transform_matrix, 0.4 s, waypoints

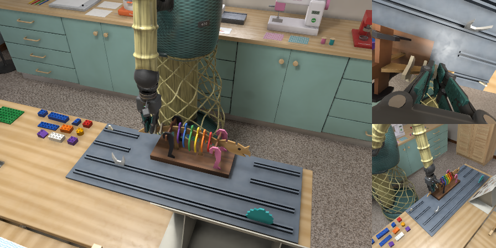R 525 -410 127, -1 -1 -100, -72 -70 2, 10. Base. Camera 1408 -691 935, -68 33 -66, 45 89 -1
matrix: 0.698 -0.716 -0.008 0.525 -0.716 -0.697 -0.015 -0.410 0.005 0.016 -1.000 0.127; gripper: 0.010
base: 0.000 0.000 0.000

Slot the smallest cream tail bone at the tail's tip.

matrix: 0.716 -0.698 -0.011 0.523 -0.698 -0.716 -0.013 -0.413 0.001 0.017 -1.000 0.167
